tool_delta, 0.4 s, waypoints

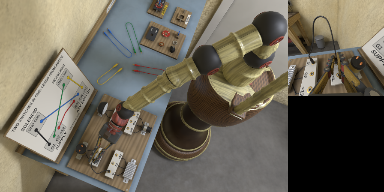R -59 1154 164, -46 56 -69, -85 -6 52, 9. Base. Camera 2127, 14 91 39, 99 -15 0

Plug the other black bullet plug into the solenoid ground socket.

R482498506500498500491 B500500500
